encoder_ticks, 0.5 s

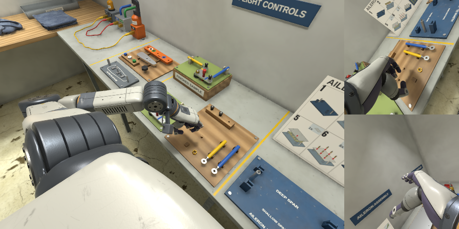R joints 33 54 23 137 28 -89 92, 478 -427 529, 94 20 -26, 29 -89 36, 96, tips 15 -12 123, 21 106 124, 4 106 125, -13 107 122, -28 104 102. L joints -25 62 9 138 55 -61 9, 369 283 83, 0 1 -100, -87 50 0, 16, tips 17 -25 106, 17 -69 108, 6 -44 74, -10 -40 66, -22 -39 60. Torso joints 766. Base. Head 49 50. Camera 100 58 605, 42 49 -77, 76 -65 0
2418,2658,2308,3607,2365,1030,3092,96,15,-12,123,21,106,124,4,106,125,-13,107,122,-28,104,102,1766,2758,2154,3615,2672,1360,2147,16,17,-25,106,17,-69,108,6,-44,74,-10,-40,66,-22,-39,60,766,0,0,2048,2607,2618

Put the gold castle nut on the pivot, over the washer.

2416,2656,2310,3608,2364,1032,3091,96,15,-12,123,21,106,124,4,106,125,-13,107,122,-28,104,102,1876,2628,1919,3591,2441,1333,2223,16,17,-24,107,17,-69,108,6,-43,73,-10,-40,66,-21,-39,60,766,0,0,2048,2606,2618
